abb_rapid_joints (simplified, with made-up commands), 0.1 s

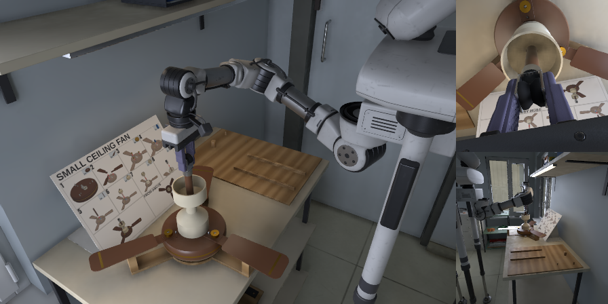R joints 17 107 -72 102 -69 103 -92, 607 280 1104, 0 0 -100, -4 100 0, 26. Torso joints 637. Base. Camera 102 836 1624, 46 -69 -55, -84 -54 -2
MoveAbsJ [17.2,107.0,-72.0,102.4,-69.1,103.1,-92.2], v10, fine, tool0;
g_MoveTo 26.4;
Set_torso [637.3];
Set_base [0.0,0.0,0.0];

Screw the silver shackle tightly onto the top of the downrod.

MoveAbsJ [18.2,110.7,-74.7,102.3,-66.4,99.7,-64.4], v150, fine, tool0;
g_MoveTo 0.4;
